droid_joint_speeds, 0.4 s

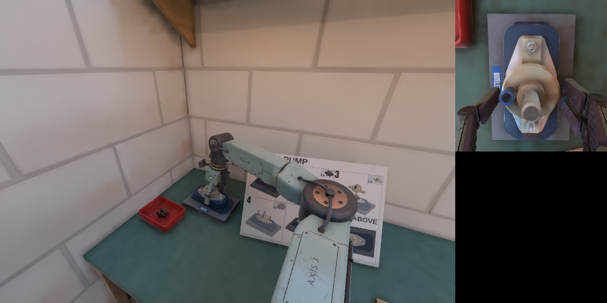R joints 43 102 -89 83 -75 83 -18, 825 33 59, 9 15 -98, 85 -52 0, 84. Torso joints 603. Base. Camera 248 -3 543, 90 -3 -44, -4 -100 0

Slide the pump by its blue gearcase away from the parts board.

[0.00, -0.01, -0.01, 0.01, -0.01, -0.01, 0.00, 0.30, 0.000, 0.000, 0.000, 0.000]
